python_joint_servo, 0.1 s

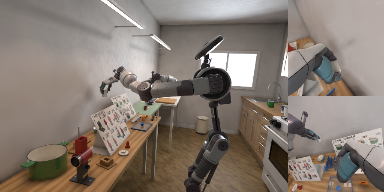R joints 42 71 -21 115 89 -54 62, 638 -298 1206, 2 79 -61, 97 -16 -18, 0, tips 30 54 100, 26 59 153, 8 54 93. L joints 89 1 -58 59 16 -100 111, 944 -58 1202, 39 -17 -90, -42 -91 -1, 35, tips 22 -28 153, 30 -84 154, 6 -84 154. Torso joints 545. Base. Camera 228 1464 1453, 21 -96 -17, -97 -22 4
right.servo_j([0.740, 1.232, -0.359, 2.009, 1.553, -0.944, 1.081])
right.gripper.move(0.000)
right.move_thumb(0.030, 0.054, 0.100)
right.move_index(0.026, 0.059, 0.153)
right.move_middle(0.008, 0.054, 0.093)
left.servo_j([1.555, 0.016, -1.011, 1.032, 0.282, -1.751, 1.945])
left.gripper.move(0.035)
left.move_thumb(0.022, -0.028, 0.153)
left.move_index(0.030, -0.084, 0.154)
left.move_middle(0.006, -0.084, 0.154)
torso.move(0.545)
base.move(0.000, 0.000, 0.000)

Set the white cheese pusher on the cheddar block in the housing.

right.servo_j([0.744, 1.229, -0.361, 2.012, 1.548, -0.948, 1.086])
right.move_thumb(0.030, 0.055, 0.100)
right.move_index(0.026, 0.060, 0.153)
right.move_middle(0.009, 0.054, 0.093)
left.servo_j([1.554, 0.020, -1.008, 1.038, 0.285, -1.751, 1.944])
left.gripper.move(0.020)
left.move_thumb(0.023, -0.046, 0.149)
left.move_index(0.030, -0.072, 0.152)
left.move_middle(0.006, -0.077, 0.152)
base.move(0.005, 0.011, 0.073)
